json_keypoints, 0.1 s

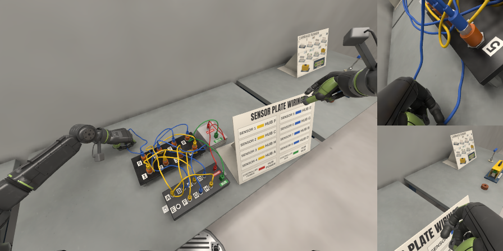R 466 -357 340, 29 36 -88, 77 -64 -1, 13, tips 18 27 106, 18 67 108, 6 43 75, -10 40 66, -21 39 59. L 491 295 22, 14 10 -98, -52 85 1, 0, tips 17 -36 106, 19 -50 107, 7 -44 66, -10 -42 59, -22 -41 53. Base. Head 0 48. Camera 101 0 618, 67 0 -74, 0 -100 0
{"right": {"points": [430.6, -401.1, 446.2, 452.8, -346.9, 340.1, 478.4, -368.1, 339.8], "thumb": [17.8, 27.1, 106.2], "index": [17.5, 67.3, 107.7], "middle": [5.6, 43.3, 74.5], "ring": [-9.6, 39.7, 65.7], "little": [-20.9, 39.1, 59.5]}, "left": {"points": [473.8, 283.1, 140.4, 485.8, 303.4, 22.3, 496.2, 286.4, 22.1], "thumb": [17.0, -35.6, 106.4], "index": [19.4, -49.5, 107.4], "middle": [6.7, -43.9, 66.3], "ring": [-10.2, -41.6, 59.1], "little": [-21.8, -41.0, 53.5]}, "base": [0.0, 0.0, 0.000], "head": [0.000, 0.839]}

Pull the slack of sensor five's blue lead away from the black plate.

{"right": {"points": [430.5, -400.9, 446.2, 452.7, -346.9, 340.1, 478.4, -368.1, 339.8], "thumb": [17.8, 26.9, 106.2], "index": [17.5, 67.3, 107.6], "middle": [5.6, 43.4, 74.6], "ring": [-9.7, 39.7, 65.8], "little": [-21.5, 39.5, 58.7]}, "left": {"points": [478.5, 308.2, 140.1, 489.9, 330.9, 22.3, 501.9, 314.5, 22.1], "thumb": [18.2, -40.4, 104.3], "index": [19.9, -46.3, 105.3], "middle": [6.7, -43.9, 66.5], "little": [-21.2, -40.8, 53.0]}, "head": [-0.001, 0.837]}
